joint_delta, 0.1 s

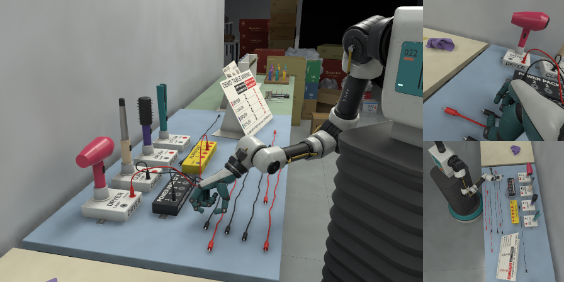R joints -18 22 112 8 -47 60, 401 -315 836, 30 38 -87, 79 -61 0, 14, tips 17 26 107, 17 68 108, 6 43 74, -10 40 66, -21 38 59. Torso joints 415. Base. Camera 803 469 1379, -44 -83 -34, -89 46 0

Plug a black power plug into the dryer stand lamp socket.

R500491487498512493501t500500500i500500500m500500499r500500500l501500499 B500500500
